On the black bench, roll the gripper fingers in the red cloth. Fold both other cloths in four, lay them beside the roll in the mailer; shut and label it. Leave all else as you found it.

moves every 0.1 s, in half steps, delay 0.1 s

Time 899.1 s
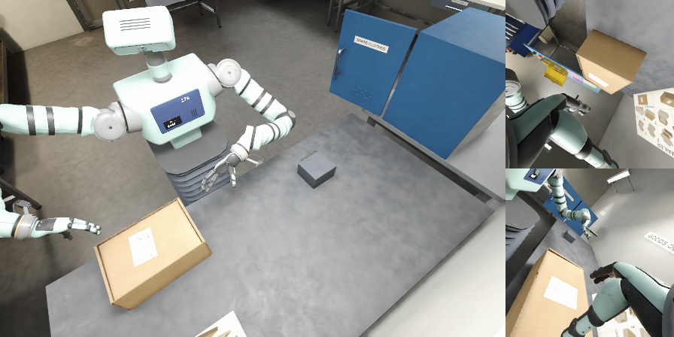C552 R364665324526597503596474510081t512489603i518589604m503590605e309599380 L462661357488497401594468490081t513511603i518414605m503411605e522684453

done
